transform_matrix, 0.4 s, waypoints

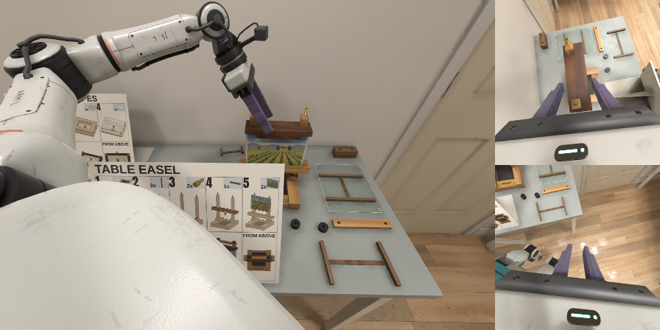R 347 -236 324, 32 14 -94, 39 -92 0, 28. L 512 374 261, 33 -38 -86, -75 -66 0, 70. Base. Head 46 43. Camera 128 59 555, 51 52 -68, 72 -70 0
right matrix: 0.864 0.390 0.317 0.347 0.365 -0.921 0.136 -0.236 0.345 -0.002 -0.939 0.324; gripper: 0.028
left matrix: 0.574 -0.748 0.334 0.512 -0.647 -0.664 -0.376 0.374 0.502 0.000 -0.865 0.261; gripper: 0.070
base: 0.000 0.000 0.000
head: 0.798 0.751

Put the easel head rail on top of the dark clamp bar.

right matrix: 0.864 0.390 0.317 0.347 0.365 -0.921 0.136 -0.237 0.345 -0.002 -0.938 0.324
left matrix: 0.580 -0.742 0.336 0.500 -0.642 -0.670 -0.372 0.355 0.501 0.000 -0.865 0.299; gripper: 0.067
base: 0.000 0.000 0.001
head: 0.795 0.752
